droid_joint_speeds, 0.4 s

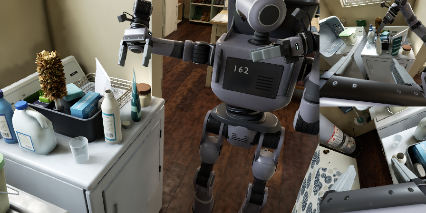R joints 103 77 -56 107 -87 97 39, 432 -395 359, 62 11 -78, -6 -98 -19, 94. L joints 73 -5 -6 109 69 -107 166, 396 12 442, 24 -91 -33, -95 -15 -28, 94. Torso joints 426. Camera 1235 62 738, -78 -34 -52, -41 91 1

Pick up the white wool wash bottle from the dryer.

[0.64, 0.00, -0.85, 0.02, -0.12, -0.06, 0.18, 0.00, 0.02, 0.00, 0.00, -0.01, 0.00, 0.00, 0.00, 0.00, -0.005]
